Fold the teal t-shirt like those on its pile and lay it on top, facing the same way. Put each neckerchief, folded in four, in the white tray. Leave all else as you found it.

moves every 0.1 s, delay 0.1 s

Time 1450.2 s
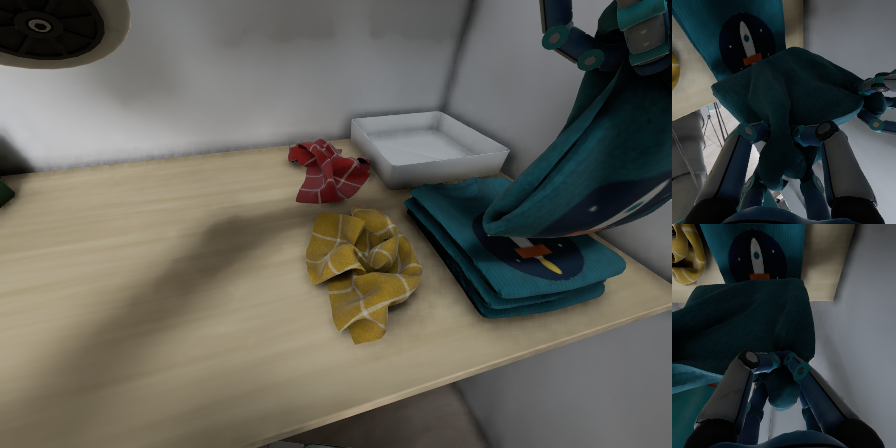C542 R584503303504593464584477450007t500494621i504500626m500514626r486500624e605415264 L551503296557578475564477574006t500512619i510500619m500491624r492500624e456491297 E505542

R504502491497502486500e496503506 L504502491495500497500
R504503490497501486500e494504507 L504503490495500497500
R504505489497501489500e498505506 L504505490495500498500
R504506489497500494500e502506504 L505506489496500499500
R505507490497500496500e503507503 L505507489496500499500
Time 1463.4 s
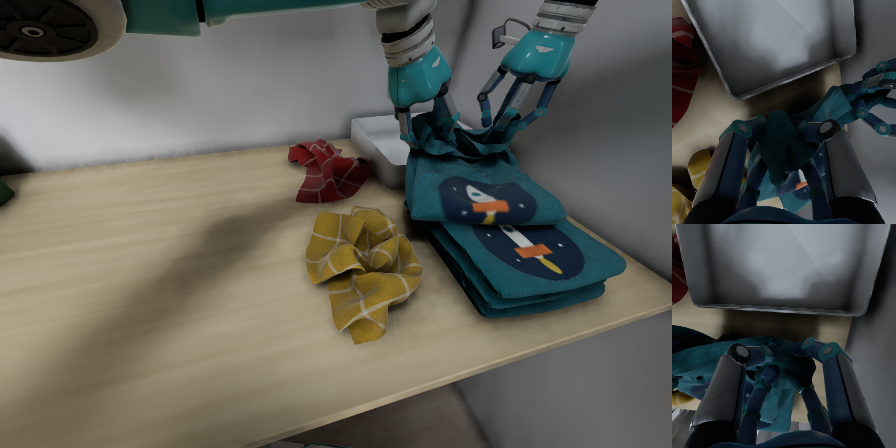C542 R572536356490599507588512453022t500483622i521500623m500518623r483500622e596457287 L540537347545588516564455563023t500518623i518500623m500481622r480500622e456491297 E505542

L500495499
hold
Rt500499500r498500500
Rm500501500
hold
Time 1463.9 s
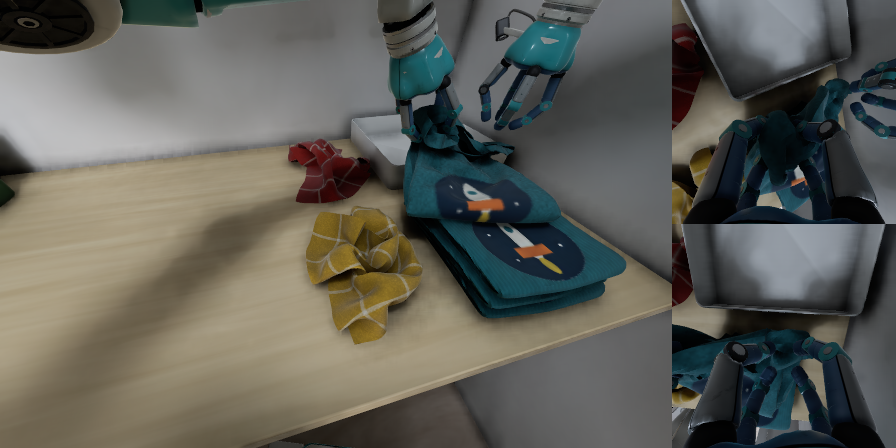C542 R572535356490599508588512454030t500478623i522500623m500521623r479500623e597456286 L540535347545587517564455562023t500518623i518500623m500481622r480500622e455490297 E505542

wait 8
Lt500498499i496500499m500503499r504500499
Lt500489495i484500492m500515493r516500493
Lt500480488i472500482m500527483r528500483
Lt500476483i468500474m500532475r532500475
Lt500479485i472500477m500528478r528500478
Lt500480486i473500478r527500479
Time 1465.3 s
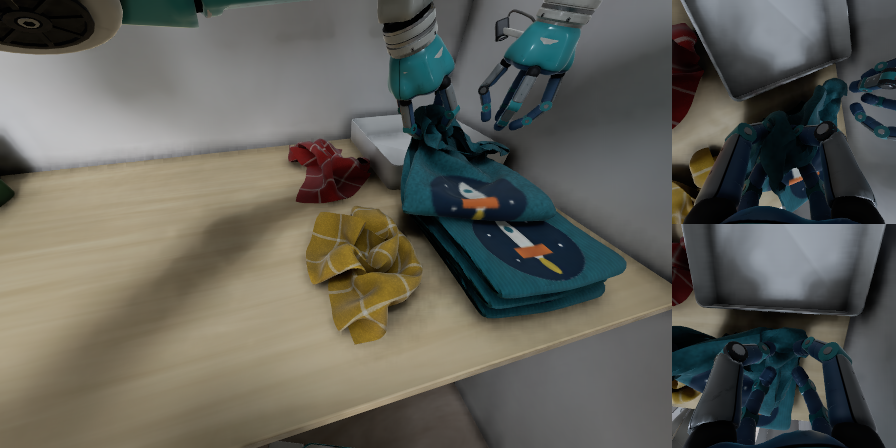C542 R572535356490599508588512454030t500479623i522500623m500522623r478500623e597456286 L540535347545587517564455562008t500511620i509500619m500489619r489500618e455490297 E505542

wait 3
R500497499t500493500i506500500m500506500r493500500 L500501499499500500500
R500496499m500507500 L500504498498500500500
R501496499 L501506497496500499500
R501495498 L501508497495500498500
R501494498 L501509496495500498500
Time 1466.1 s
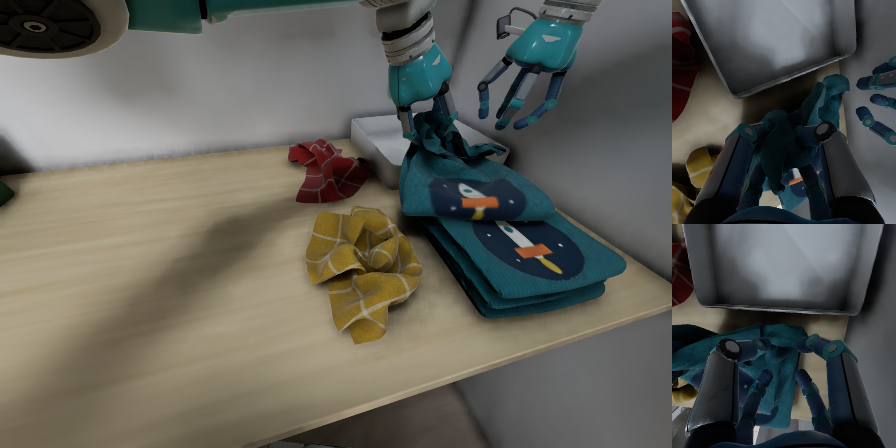C542 R572534356490599508588512454043t500472623i528500623m500528623r472500623e597455286 L540538347546588513563457564007t500511620i509500619m500490619r490500619e457490297 E505542

R501494498 L501510495494500498500
R501494498 L502510495493500499500
R501494498 L502510494493500499500
R502494498 L502508493494500498500
R501495498 L501507494494500498500
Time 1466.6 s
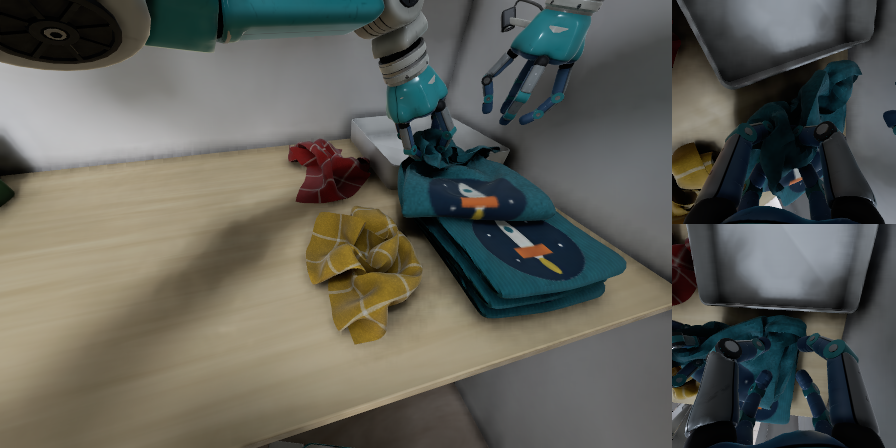C542 R573532355490599508588513454044t500472623i528500624m500529624r472500623e598454286 L541544344549587502563463569007t500511620i509500618m500490619r490500619e461491295 E505542

R500495498 L502507493493500498500
R501494497 L502506492494500499500
R502494497 L502505491494500499500
R502494498 L502506490494499500500
R501494499 L502506489494499500500
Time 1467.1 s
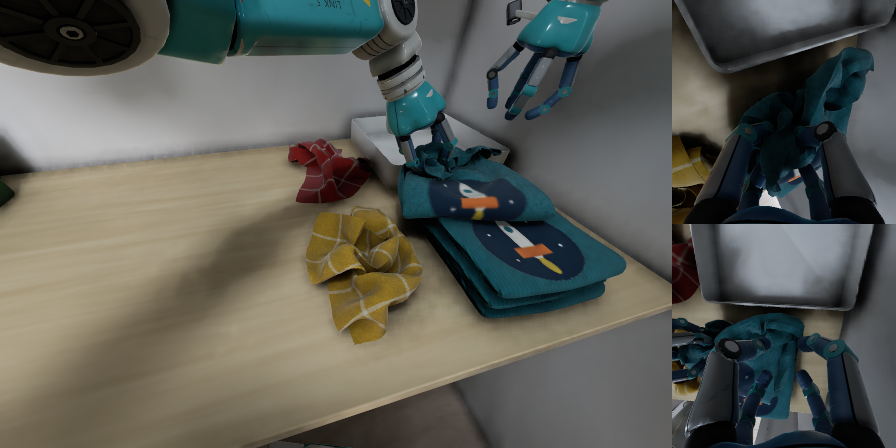C542 R573529354490599508588512454044t500472623i528500624m500529624r472500623e600452285 L542548340551586492561470573007t500511620i509500618m500490619r490500619e465492293 E505542

R501494498 L503505488494500500500
R501494498 L503505487494500499500
R501495498 L503505486494500499500
R501495498 L502506486494500500500
R501495498 L503506486494500500500
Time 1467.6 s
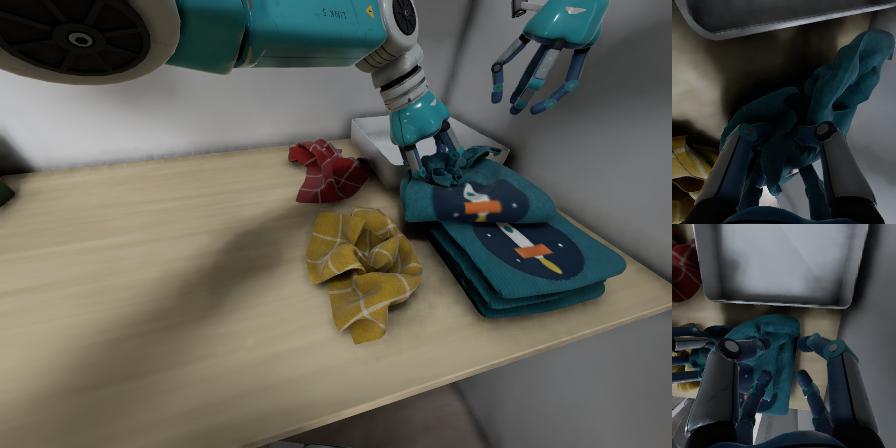C542 R574527354490599508588512454044t500472623i528500624m500529624r472500623e601450284 L543549335552584484560477576007t500511620i509500618m500490619r490500619e466492292 E505542

R501496499 L503505487495500500500
R501497499 L502505489
L501505492498500501500
R501498499
hold
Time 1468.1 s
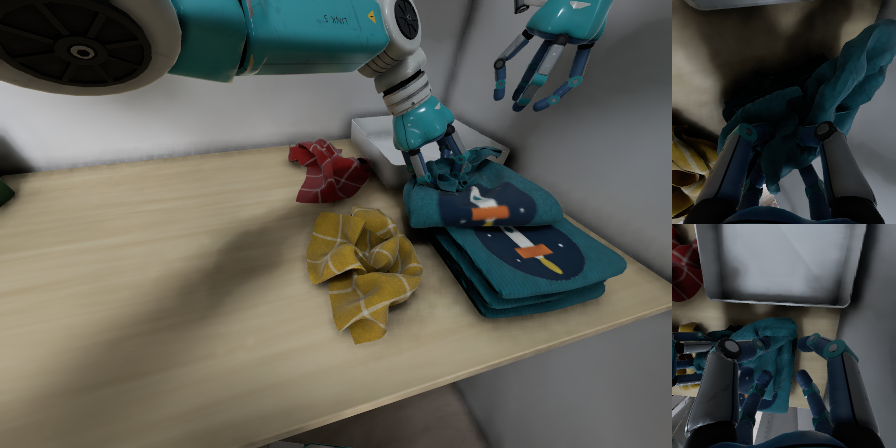C542 R574526354490599508588512454044t500472623i528500624m500529624r472500623e601450284 L544550332553583481560480578007t500511619i509500618m500490619r490500619e466494291 E505542

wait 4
Li474500479
Lt500488492i482500487m500519486r518500486
Lt500510501i507500501m500494500r494500500
Lt500529504i531500505m500471504r471500504
L500504495t500532504i537500505m500465504r465500504
Lt500531501i540500504m500467502r468500502
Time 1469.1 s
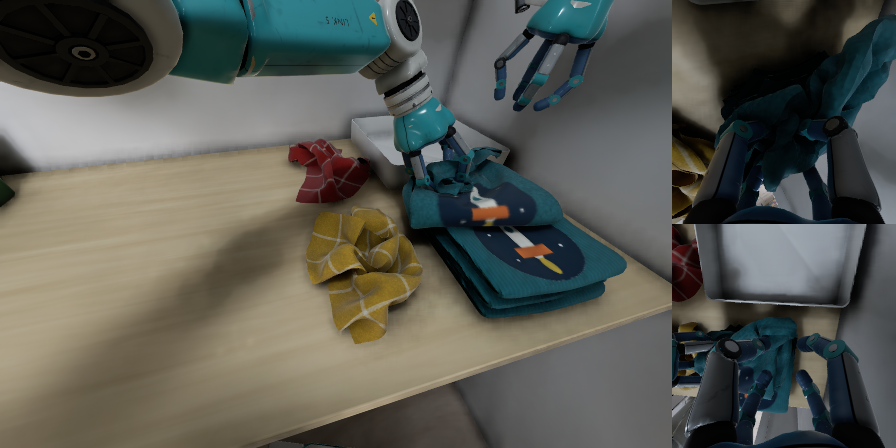C542 R574526354490599508588512454044t500472623i528500624m500529624r472500623e601450284 L545550331553583480560480578037t500528622i515500618m500477621r476500622e467494291 E505542

Lt500521499i541500503m500474500r485500501
Lt500505500i543500501m500480499r496500500
L496507500499500501500t500496501i544500500m500483499
Lt500498501i534500502m500491500
Lt500496500i504500504m500508501r506500499
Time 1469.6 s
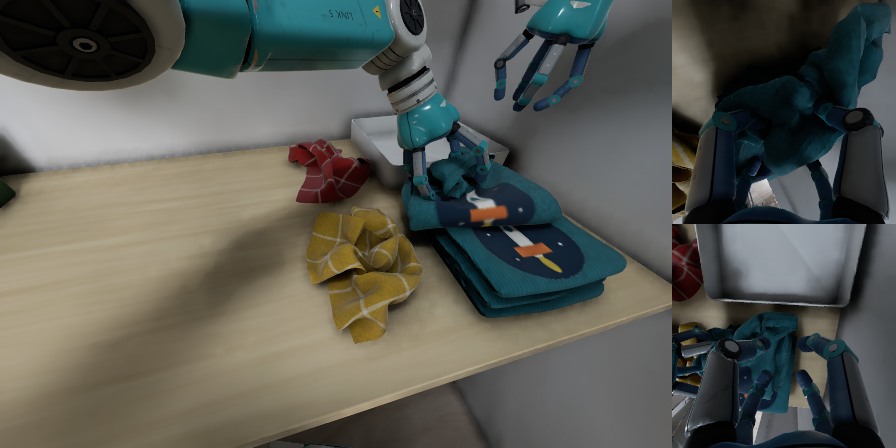C542 R574526354490599508588512454044t500472623i528500624m500529624r472500623e601450284 L546549331553582479561481577084t500548623i532500619m500450622r455500623e467493291 E505542

L495510500t500493500i493500502m500517500r511500499
Li494500502m500517500
Li499500503
Lt500497500i502500504
Lt500497500i503500504r502500500
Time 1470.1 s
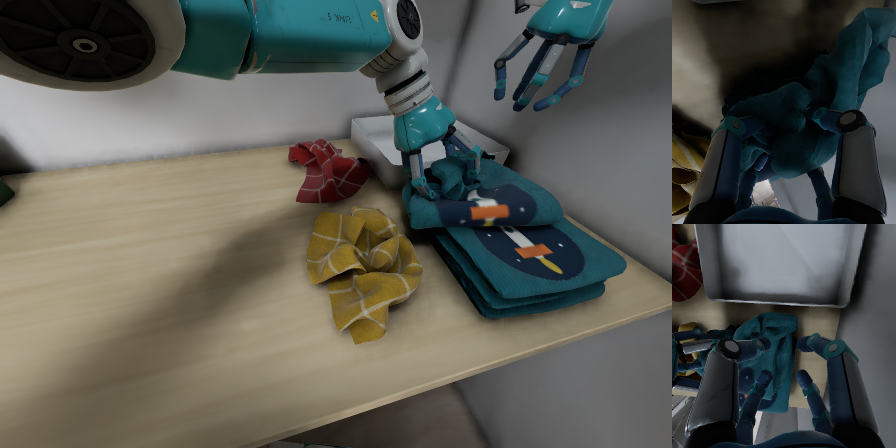C542 R574526354490599508588512454044t500472623i528500624m500529624r472500623e601450284 L544550332552583479560481577063t500541623i520500618m500464622r465500622e467493291 E505542

Lr501500500
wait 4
Lm500502501
hold
Li505500504
hold
hold
L501502497
L501500497
L500498497t500491498i495500499m500513497r511500498
L500496498t500480494i481500490m500527489r526500491
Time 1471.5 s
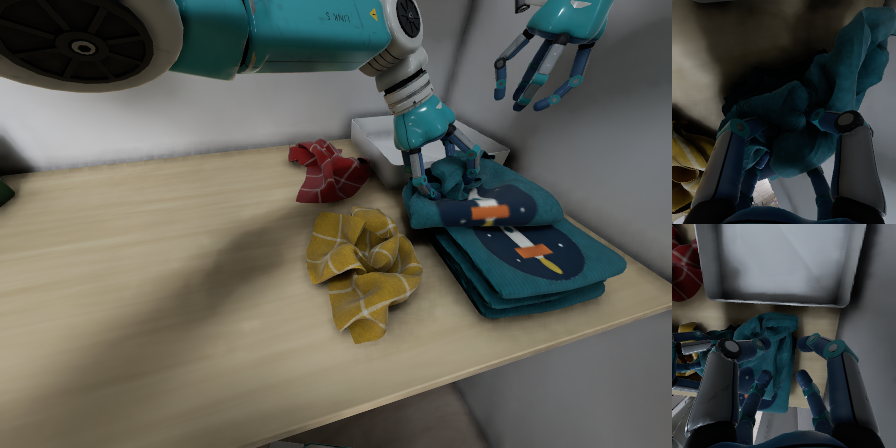C542 R574526354490599508588512454044t500472623i528500624m500529624r472500623e601450284 L544549331552583479560482578059t500539623i518500621m500466623r465500622e467493291 E505542

L500496498t500471488i469500479m500538479r537500481
L500496499t500474488i470500478m500533480r534500480
Lt500482492i474500482m500527484r524500486
Lt500484493m500527484
Lt500484492i473500480m500528482r523500486
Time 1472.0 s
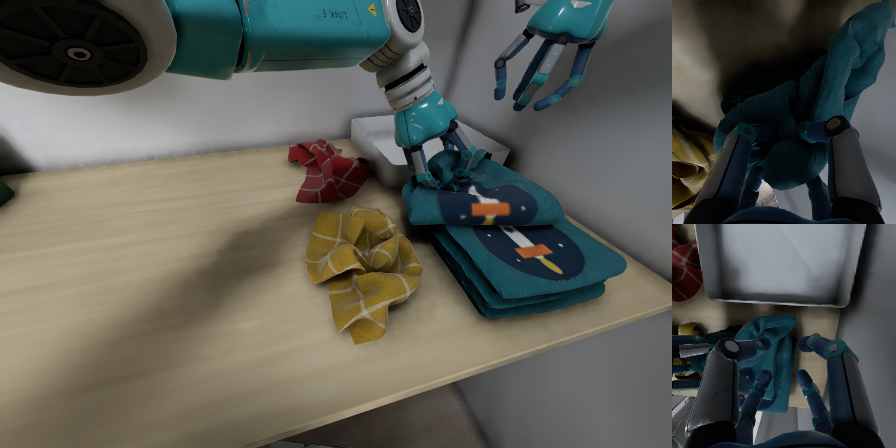C542 R574526354490599508588512454044t500472623i528500624m500529624r472500623e601449284 L544548331552583479560482578020t500518618i507500617m500484618r487500617e465494291 E505542

Lt500483490i471500478m500529480r525500484
L500499499t500482490m500530479r525500483
Li470500477r525500482
Lt500481489i469500475m500530478r526500481
Lm500531477
Li469500474r527500480
Lt500480488
Li468500474
Lm500532476
Li468500473r528500479
hold
hold
Li467500472
hold
hold
Lt500479487m500533475
hold
hold
Li467500471m500533474r529500478
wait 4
L500498500502500500500r529500477
L499496502503500501500
L498495505504500501500
